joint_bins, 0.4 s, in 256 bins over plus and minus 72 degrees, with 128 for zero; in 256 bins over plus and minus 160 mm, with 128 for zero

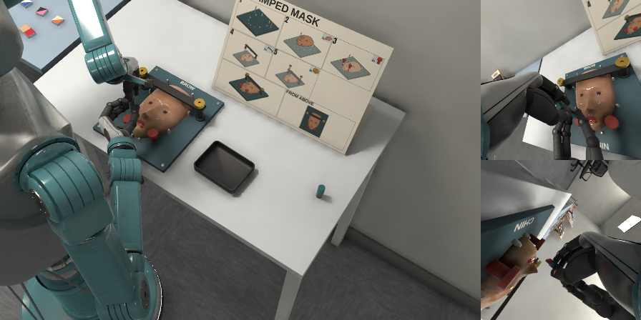R joints -3 24 -47 124 31 -17 -107, 342 42 98, 92 37 -12, -37 93 0, 10, tips 15 34 124, 24 59 125, 7 60 125. L joints 101 6 -107 118 76 -104 156, 356 46 138, -7 -3 -100, -71 -70 7, 8, tips 14 -31 124, 24 -53 125, 6 -56 125. Torso joints 350. Base. Camera -46 -733 1154, 38 38 -84, 72 -69 2

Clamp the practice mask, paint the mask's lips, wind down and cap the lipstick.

127 126 129 128 128 126 126 0 128 127 128 128 129 128 128 128 128 129 129 128 130 128 128 128 0 128 128 128 128 128 128 128 128 128 128 128 128 128
